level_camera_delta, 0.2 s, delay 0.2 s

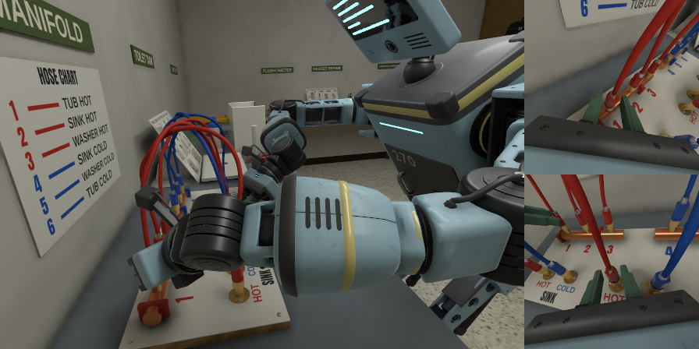R -86 299 601, -70 58 -42, -50 2 87, 31. L -191 279 384, -64 57 52, 64 1 77, 31. Base. Camera 380, -1 32 95, 100 4 0

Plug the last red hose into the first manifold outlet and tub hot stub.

R553493529506494492506 L551493455493510493505 B500500500
